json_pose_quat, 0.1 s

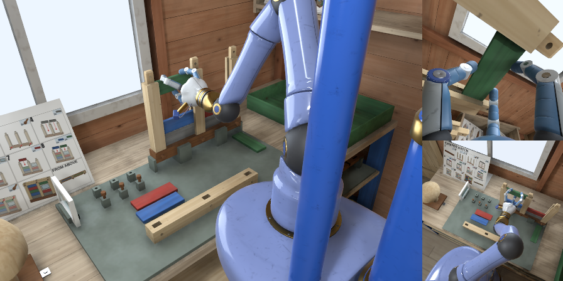R 634 -61 1089, 100 0 2, -2 2 100, 61, tips 0 -36 147, 33 23 147, -33 22 148. Base. Camera -272 500 1519, 67 -52 -53, -63 -78 -3
{"arm": {"position": [0.634, -0.061, 1.089], "rotation": [0.509, 0.491, 0.501, 0.499], "gripper": 0.061, "thumb": [0.000, -0.036, 0.147], "index": [0.033, 0.023, 0.147], "middle": [-0.033, 0.022, 0.148]}, "base": [0.000, 0.000, 0.000]}

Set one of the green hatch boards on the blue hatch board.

{"arm": {"position": [0.634, -0.062, 1.051], "gripper": 0.046, "thumb": [0.000, -0.019, 0.141], "index": [0.028, 0.011, 0.145], "middle": [-0.034, 0.013, 0.147]}}
